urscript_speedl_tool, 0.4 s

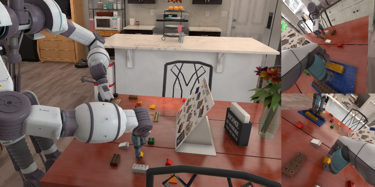R -2 650 925, 0 100 0, 15 0 99, 13, tips 21 35 153, 23 81 154, 9 55 79. L -194 604 1229, 0 100 0, -59 0 81, 46, tips 21 -25 153, 34 -91 154, 10 -92 155. Base. Camera 1452, 0 36 93, 100 -1 0

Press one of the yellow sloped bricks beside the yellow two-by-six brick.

speedl(in_tool([0.000, 0.000, 0.000, 0.00, 0.00, 0.00]), a=5) # right
rq_move(255) # right
set_thumb([0.000, 0.000, 0.000]) # right
set_index([0.000, 0.000, 0.000]) # right
set_middle([0.000, 0.000, 0.000]) # right
speedl(in_tool([-0.037, -0.024, -0.026, 0.00, 0.00, 0.00]), a=5) # left
rq_move(136) # left
set_thumb([-0.001, 0.015, 0.000]) # left
set_index([0.000, -0.014, 0.000]) # left
set_middle([-0.002, -0.012, 0.000]) # left
set_base([0.000, 0.000, 0.000])
